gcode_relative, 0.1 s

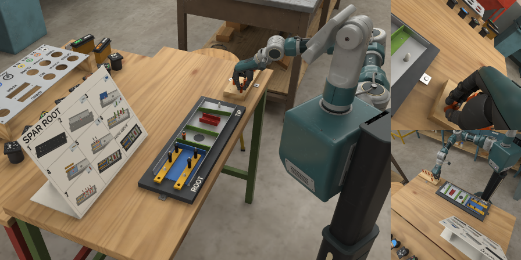R 609 -193 59, 4 3 -100, 86 52 5, 5, tips 15 35 125, 24 53 126, 6 55 126, -10 40 66, -21 39 59. Base. Camera -437 768 1013, 63 -44 -64, -58 -82 0

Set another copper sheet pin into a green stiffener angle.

G91 G1 X-0.2 Y0.2 Z9.0 A0.0 B0.0 C0.0 S0.0
M100 (ring) -0.4 0.0 -1.3
M100 (little) 0.1 -0.1 -1.2
